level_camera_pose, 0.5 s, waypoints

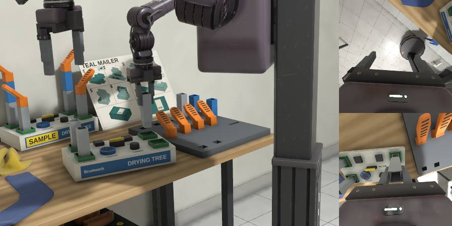R -100 427 1733, 0 100 0, 92 0 40, 31. L -234 184 1109, 0 100 0, 36 0 93, 110. Base. Camera 616, -1 26 96, 100 4 0
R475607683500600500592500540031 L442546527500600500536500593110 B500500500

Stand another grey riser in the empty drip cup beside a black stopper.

R475615683500600500592500540000
